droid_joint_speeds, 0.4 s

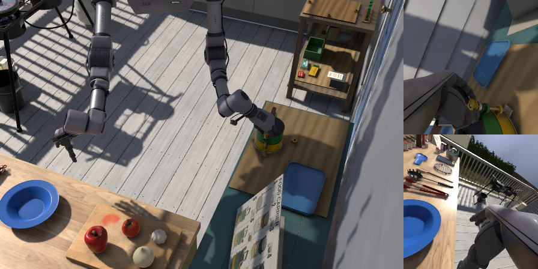R joints 53 6 33 -20 -109 142, 576 -420 261, 13 -3 -99, -84 -53 -9, 96, tips 15 -12 123, 26 105 124, 5 106 125, -16 106 122, -40 102 103. L joints 12 0 73 -46 -75 47, 482 396 151, -26 32 -91, -69 -72 -6, 20, tips 16 -29 124, 22 -65 125, 5 -64 125, -12 -41 59, -27 -38 54. Torso joints 708. Base. Camera 1771 -82 1500, -70 10 -71, 14 99 1

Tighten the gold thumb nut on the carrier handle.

[0.00, 0.00, 0.00, 0.00, 0.00, 0.00, 0.00, 0.000, 0.000, 0.000, 0.000, 0.000, 0.000, 0.000, 0.000, 0.000, 0.000, 0.000, 0.000, 0.000, 0.000, 0.000, -0.57, 0.38, 0.78, 1.34, 0.93, -1.91, 0.94, -0.003, 0.023, 0.007, 0.001, -0.008, 0.001, 0.000, -0.011, 0.003, 0.000, -0.001, -0.002, 0.000, -0.002, -0.003, 0.000, 0.000, 0.000, 0.000]
